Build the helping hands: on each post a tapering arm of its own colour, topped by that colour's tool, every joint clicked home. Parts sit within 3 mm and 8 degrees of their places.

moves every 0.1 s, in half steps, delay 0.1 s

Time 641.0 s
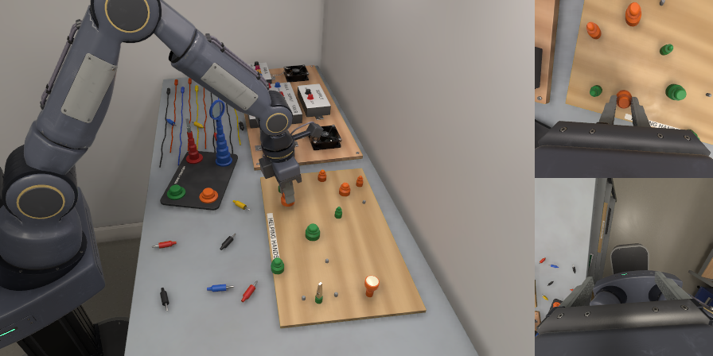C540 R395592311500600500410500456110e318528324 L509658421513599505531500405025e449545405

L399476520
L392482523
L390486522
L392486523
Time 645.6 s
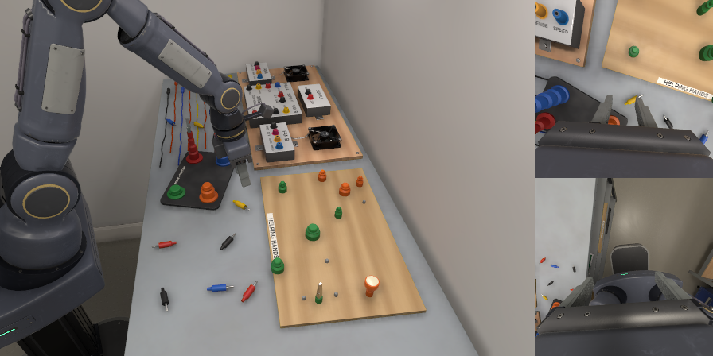C540 R395592311500600500410500456110e318528324 L488653431512599504531500405040e436536401

L615498502501498498500
L618498501
L620500501
L618500501
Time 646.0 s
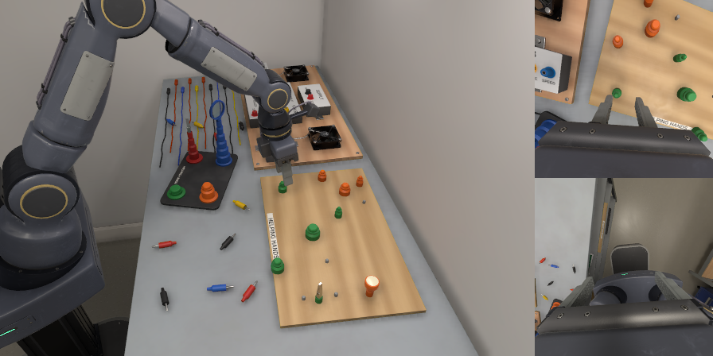C540 R395592311500600500410500456110e318528324 L512654431512599504531500405040e449545406

L618502501
L611504503
L588510503
L566514501
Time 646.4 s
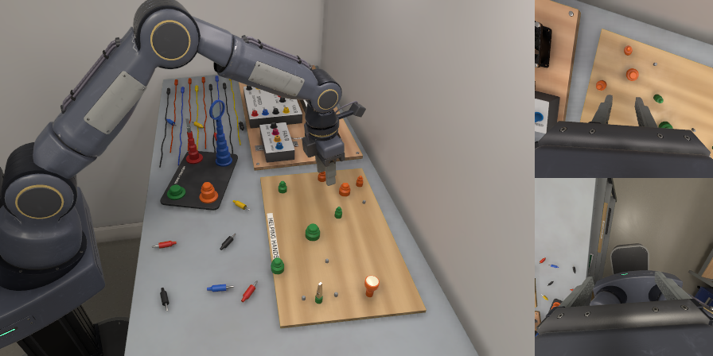C540 R395592311500600500410500456110e318528324 L536655432512599504531500405040e463559408

L535510501
hold
hold
hold
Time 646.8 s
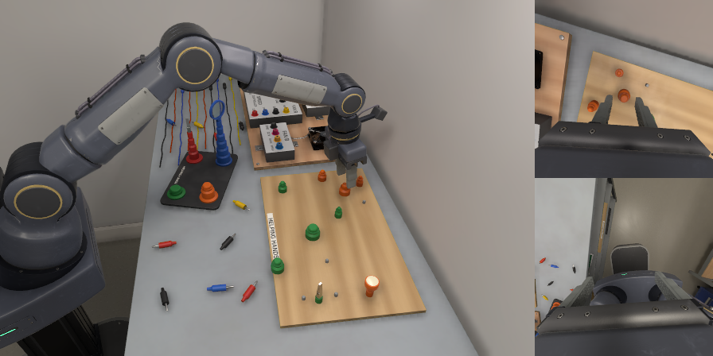C540 R395592311500600500410500456110e318528324 L546657432512599505532500405040e469568409

L498510499
L498524499
L496532499
L496526501
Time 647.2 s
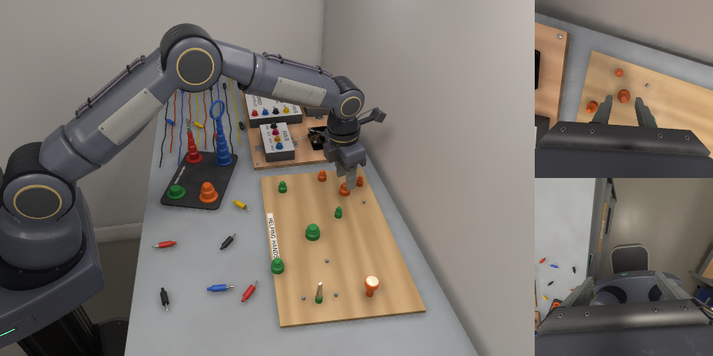C540 R395592311500600500410500456110e318528324 L546660432513599505531500405040e469569409

L496516501
hold
hold
hold
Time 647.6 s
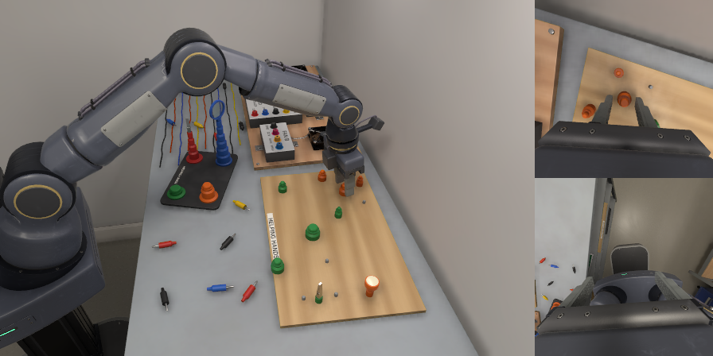C540 R395592311500600500410500456110e318528324 L545663432513599505531500405040e470570409

L498498499500500500460
hold
hold
hold
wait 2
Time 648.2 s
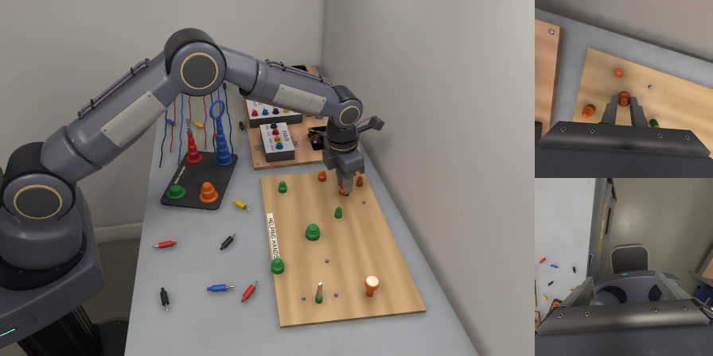C540 R395592311500600500410500456110e318528324 L545663432513599505531500405021e470570409

L489486501
L473468501
L446456500
L413460499
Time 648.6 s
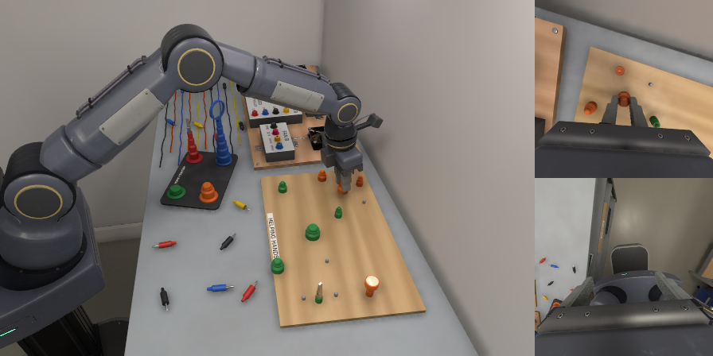C540 R395592311500600500410500456110e318528324 L543661432513599505531501405020e468567409

L390468499
L380474499
L380480499
L378482498
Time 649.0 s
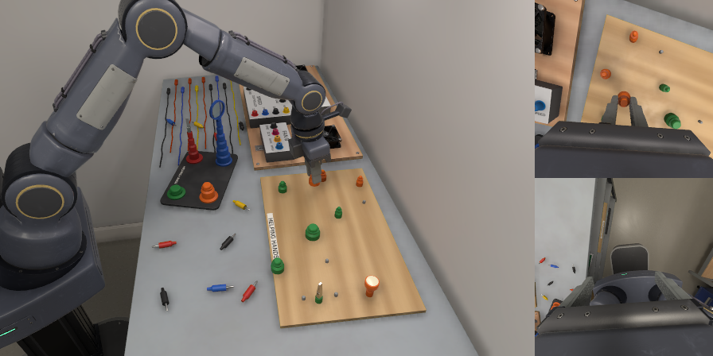C540 R395592311500600500410500456110e318528324 L524654431513599505531500405020e455551407

L378482500
L378482500
L376484498
L376484498
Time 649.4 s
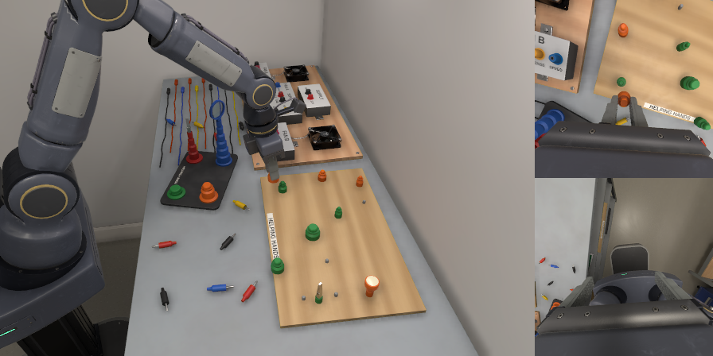C540 R395592311500600500410500456110e318528324 L499651431513599505531500405020e440539402

L378484498
L380486499
L392494500
L413504499
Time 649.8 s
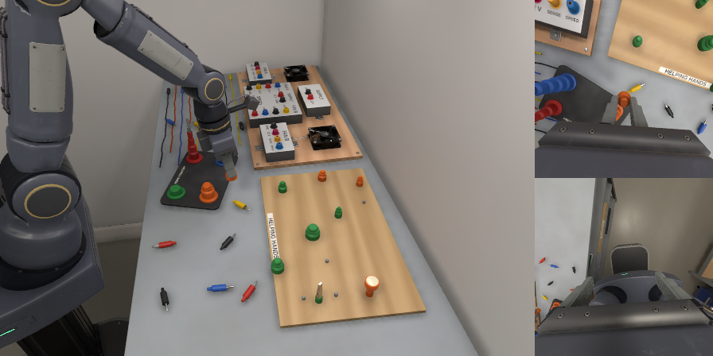C540 R395592311500600500410500456110e318528324 L475648431513599505531500405020e426531394

L446508500
hold
hold
L498500499
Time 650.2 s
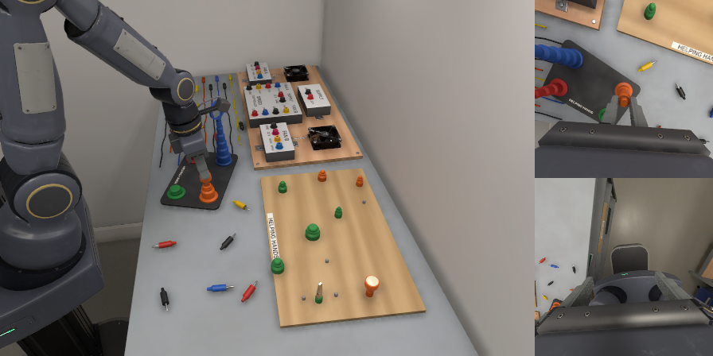C540 R395592311500600500410500456110e318528324 L462649431513599505531500405020e422529391

hold
L498504499
L499514502
L499520502
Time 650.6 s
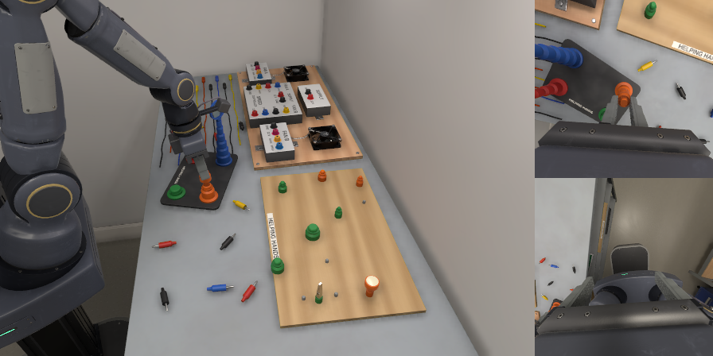C540 R395592311500600500410500456110e318528324 L462649431513599505531500405020e422530391

L498518499
L498512499
L498510499
L498512499
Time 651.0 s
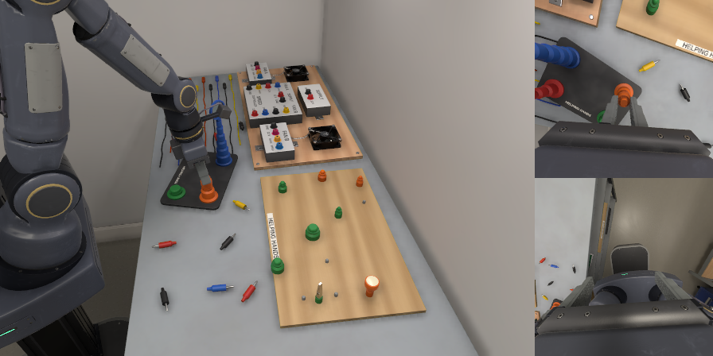C540 R395592311500600500410500456110e318528324 L462653431513599505531500405020e425531394

L498514499
L498516501
L498520501
L498522499
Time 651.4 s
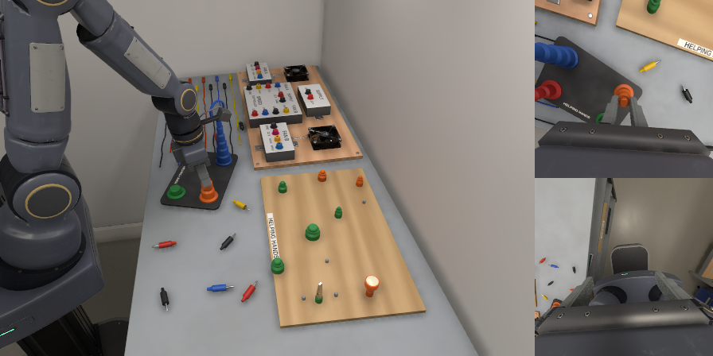C540 R395591311500600500410500456110e318528324 L462655431513599505531500405020e427531395

L498524499
L498520499
L498514501
L498506501
